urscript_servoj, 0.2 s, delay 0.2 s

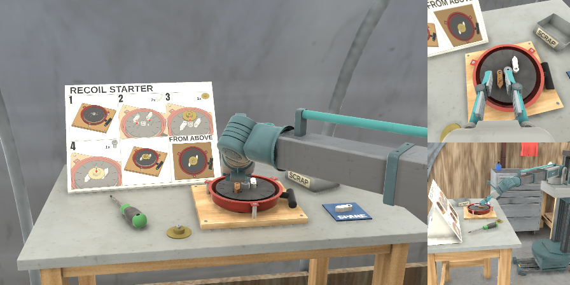R joints -41 89 175 173 -45 -60 -115, 832 499 955, 77 -15 -63, -19 -98 0, 26. Torso joints 624. Camera -147 705 1341, 95 -14 -29, -15 -99 1
servoj([-0.7189, 1.5505, 0.175, 0.173, -0.7836, -1.0544, -2.0109])
rq_move(185)
set_torso([0.624])

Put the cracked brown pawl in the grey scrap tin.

servoj([-0.7153, 1.5220, 0.175, 0.173, -0.7958, -1.0321, -1.9891])
